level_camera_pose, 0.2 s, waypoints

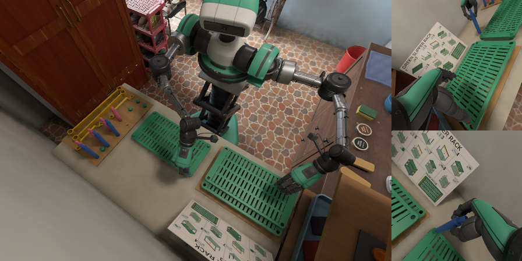R -34 821 247, 0 100 0, -31 0 -95, 14, tips 15 32 124, 25 61 126, 6 61 125, -10 43 56, -22 42 51. L 401 805 190, 0 100 0, 89 0 45, 96, tips 15 12 123, 21 -106 124, 4 -106 125, -13 -107 122, -28 -104 102. Base. Camera 1820, 1 89 46, 100 -1 0
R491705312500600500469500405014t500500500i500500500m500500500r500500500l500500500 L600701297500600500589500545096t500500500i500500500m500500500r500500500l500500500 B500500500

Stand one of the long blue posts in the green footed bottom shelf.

R492706312501600500469500405000t503522492i497487495m500491496 L600701298
